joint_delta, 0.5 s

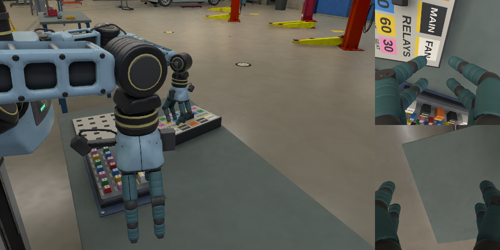R joints 26 121 -18 123 -61 85 110, 332 -396 274, 0 0 -100, 0 100 0, 112, tips 19 -66 131, 19 66 131, -19 66 131, -19 -66 131. L joints 92 46 -104 83 -80 79 -16, 517 243 95, -9 -8 -99, 63 -78 0, 28, tips 18 22 131, 19 -22 131, -19 -22 131, -19 22 131. Torso joints 706. Base. Camera 313 -769 599, 21 86 -46, 97 -23 2

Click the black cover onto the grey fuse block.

L482482509300473498243501t500500499i500500500m500500500r500500500 B500500500
